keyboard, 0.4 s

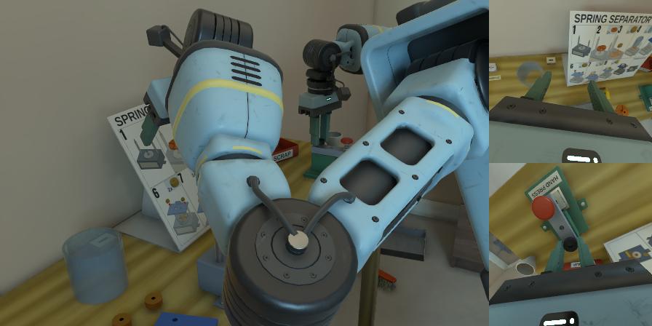R 174 399 1082, 0 100 0, -74 0 -67, 26. L -127 228 681, -44 71 56, 78 -1 62, 70. Base. Camera 493, -2 39 92, 100 4 0

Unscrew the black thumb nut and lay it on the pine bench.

R> r2 s1 q47 x5
